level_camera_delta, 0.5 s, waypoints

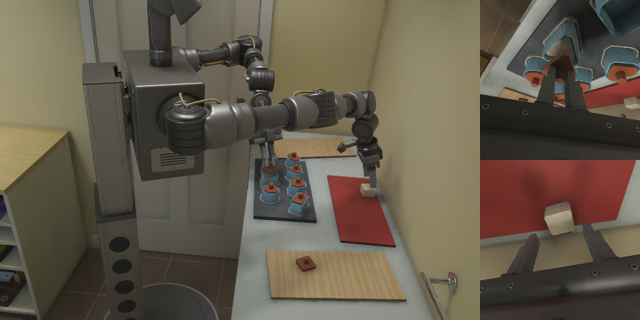R 490 715 1207, 27 96 0, 0 0 100, 66. L 137 685 1237, 20 90 -39, 89 0 46, 14. Base. Camera 1647, 2 48 88, 100 -5 0

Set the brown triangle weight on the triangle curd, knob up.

R500500501 L501500502500500500498
